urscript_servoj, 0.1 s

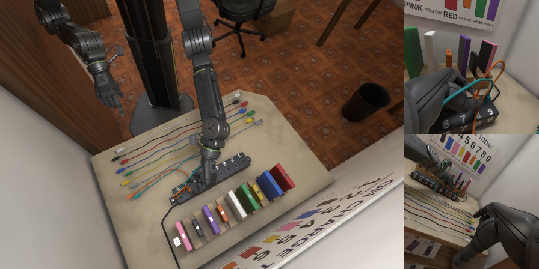R joints 7 10 -51 113 -9 -60 35, 407 81 142, 18 24 -95, 88 39 26, 60, tips 13 -11 103, 13 88 104, 5 36 63, -9 33 56, -18 33 50. L joints 21 17 12 54 61 -31 3, 629 355 67, 49 -60 -63, -78 -62 -2, 4, tips 13 -28 105, 13 -51 105, 6 -38 53, -8 -36 47, -19 -35 43. Torso joints 936. Base. Camera 763 405 759, -42 -6 -90, -16 99 1
servoj([0.1225, 0.1690, -0.8921, 1.9681, -0.1500, -1.0538, 0.6133]) # right
rq_move(65) # right
set_thumb([0.013, -0.011, 0.103]) # right
set_index([0.013, 0.088, 0.104]) # right
set_middle([0.005, 0.036, 0.063]) # right
set_ring([-0.009, 0.033, 0.056]) # right
set_little([-0.018, 0.033, 0.050]) # right
servoj([0.3602, 0.2948, 0.2118, 0.9489, 1.0661, -0.5404, 0.0596]) # left
rq_move(242) # left
set_thumb([0.013, -0.028, 0.105]) # left
set_index([0.013, -0.051, 0.105]) # left
set_middle([0.006, -0.038, 0.053]) # left
set_ring([-0.008, -0.036, 0.047]) # left
set_little([-0.019, -0.035, 0.043]) # left
set_torso([0.936])
set_base([0.000, 0.000, 0.0000])

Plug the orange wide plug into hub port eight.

servoj([0.1235, 0.1683, -0.8918, 1.9671, -0.1491, -1.0543, 0.6130]) # right
rq_move(64) # right
set_thumb([0.013, -0.010, 0.103]) # right
set_index([0.013, 0.089, 0.104]) # right
set_middle([0.006, 0.037, 0.063]) # right
set_ring([-0.009, 0.034, 0.056]) # right
servoj([0.3652, 0.2926, 0.2106, 0.9352, 1.0726, -0.5360, 0.0479]) # left
rq_move(255) # left
set_thumb([0.014, -0.045, 0.099]) # left
set_index([0.016, -0.035, 0.099]) # left
set_ring([-0.009, -0.036, 0.047]) # left
set_little([-0.018, -0.035, 0.044]) # left
set_base([0.000, 0.000, -0.0003])
